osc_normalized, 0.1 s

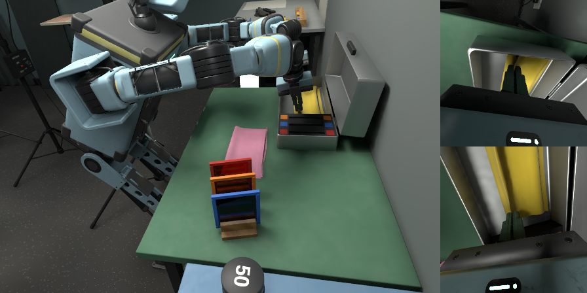R 619 24 48, 20 15 -97, 98 1 21, 2. L 617 228 43, 20 -13 -97, 98 0 20, 2. Base. Camera 570 -889 542, -21 78 -58, 98 20 -9

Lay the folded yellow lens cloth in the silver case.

[-0.043, 0.000, -0.042, -0.004, 0.063, -0.002, 1.00, -0.045, -0.001, -0.041, 0.000, 0.056, -0.001, 1.00, 0.000, 0.000, 0.000]
